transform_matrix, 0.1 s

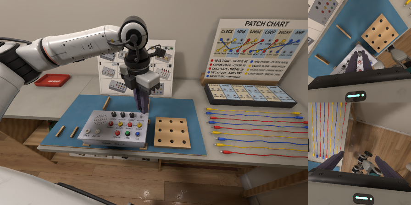R 300 -386 255, 0 0 -100, -94 -33 0, 128. L 430 161 124, 0 0 -100, -42 -91 0, 18. Base. Camera 148 25 460, 68 21 -70, 30 -95 0
right matrix: 0.327 -0.945 0.001 0.300 -0.945 -0.327 0.001 -0.386 -0.001 -0.001 -1.000 0.255; gripper: 0.128
left matrix: 0.908 -0.420 0.004 0.430 -0.420 -0.908 -0.002 0.161 0.004 0.000 -1.000 0.124; gripper: 0.018
base: 0.000 0.000 0.000

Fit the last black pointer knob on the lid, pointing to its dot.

right matrix: 0.327 -0.945 -0.001 0.300 -0.945 -0.327 0.001 -0.386 -0.001 0.000 -1.000 0.254
left matrix: 0.858 -0.513 0.003 0.427 -0.513 -0.858 -0.003 0.169 0.004 0.001 -1.000 0.109; gripper: 0.000
